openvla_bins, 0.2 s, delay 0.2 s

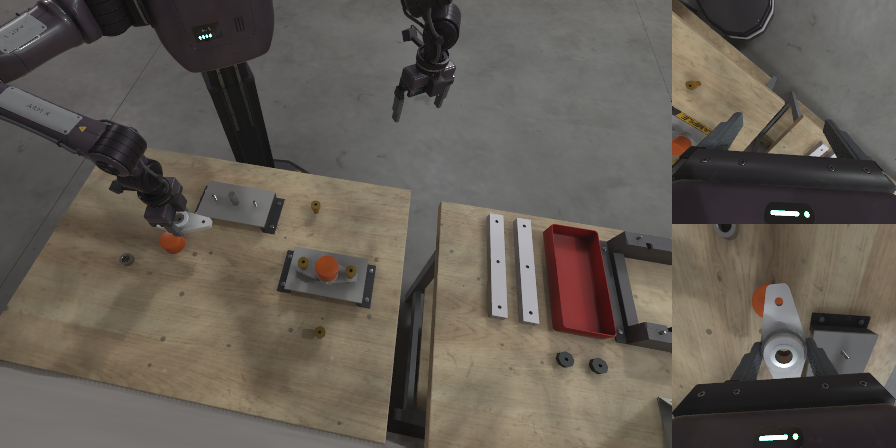R -401 -8 889, -1 46 89, 3 -89 46, 58. L 201 -284 850, -1 46 89, 91 -36 20, 110. Base. Camera 896, 1 -46 -89

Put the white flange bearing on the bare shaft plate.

156 106 136 127 132 137 110 128 128 128 128 128 128 255 128 128 128
